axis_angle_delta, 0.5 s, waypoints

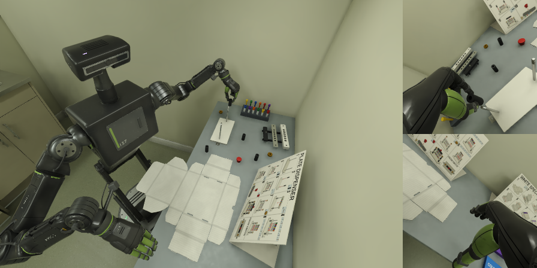R 401 -230 196, 0 0 -100, 91 41 0, 96, tips 15 -12 123, 21 106 124, 4 106 125, -13 107 122, -28 104 102. L 207 625 205, 1 0 -100, -99 -14 -1, 6, tips 15 -31 125, 15 -61 126, 7 -45 63, -10 -43 56, -22 -42 51. Base. Camera 676 -242 897, -44 54 -72, 77 64 1

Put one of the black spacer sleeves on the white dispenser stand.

right position: 0.1 0.0 0.0; thumb: 0.0 0.0 0.0; ring: 0.0 0.0 0.0
left position: -0.9 0.4 -0.6; rotation: -0.13 0.46 0.88 1.4; gripper: 0.0; thumb: 0.1 -0.9 -0.2; index: 0.1 0.9 -0.3; middle: 0.0 0.0 0.0; ring: 0.0 0.0 0.0; little: 0.0 0.0 0.0
